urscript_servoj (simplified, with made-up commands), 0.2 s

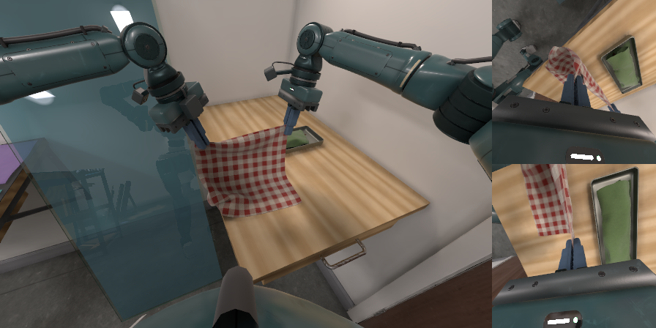R joints 99 23 -92 59 109 -95 -71, 566 -134 967, -12 18 -98, 94 33 -6, 2. L joints 105 36 -94 94 110 -78 114, 488 86 987, 4 -31 -95, 83 -52 21, 3. Torso joints 316. Base. Head -2 42. Camera 113 -3 1251, 74 -3 -67, -4 -100 0
right: servoj([1.7335, 0.3985, -1.6059, 1.0287, 1.9017, -1.6648, -1.2434])
right: rq_move(250)
left: servoj([1.8353, 0.6243, -1.6381, 1.6407, 1.9171, -1.3549, 1.9955])
left: rq_move(247)
set_torso([0.316])
set_base([0.000, 0.000, 0.0000])
set_head([-0.0366, 0.7313])

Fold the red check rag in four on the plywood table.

right: servoj([1.7142, 0.3129, -1.6045, 0.8730, 1.8831, -1.6732, -1.3143])
right: rq_move(248)
left: servoj([1.8080, 0.6076, -1.6349, 1.5579, 1.9091, -1.3632, 1.9032])
left: rq_move(241)
